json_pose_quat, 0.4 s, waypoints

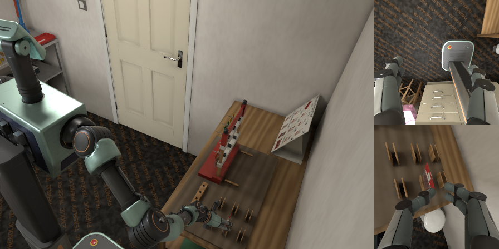R 361 -634 143, 53 -40 -75, -15 -91 38, 16, tips 0 -11 146, 12 23 146, -12 23 146. L 242 255 186, 0 4 -100, -5 -100 -4, 126, tips 0 75 145, 12 -74 147, -12 -74 147. Base. Camera -326 -819 1329, 64 39 -66, 55 -83 5
{"right": {"position": [0.361, -0.634, 0.143], "rotation": [0.210, 0.934, -0.017, 0.287], "gripper": 0.016, "thumb": [0.000, -0.011, 0.146], "index": [0.012, 0.023, 0.146], "middle": [-0.012, 0.023, 0.146]}, "left": {"position": [0.242, 0.255, 0.186], "rotation": [0.022, -0.999, 0.024, 0.001], "gripper": 0.126, "thumb": [0.000, 0.075, 0.145], "index": [0.012, -0.074, 0.147], "middle": [-0.012, -0.074, 0.147]}, "base": [0.000, 0.000, 0.000]}

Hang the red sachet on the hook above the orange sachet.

{"right": {"position": [0.386, -0.629, 0.105], "rotation": [0.219, 0.933, -0.018, 0.284], "gripper": 0.017}}
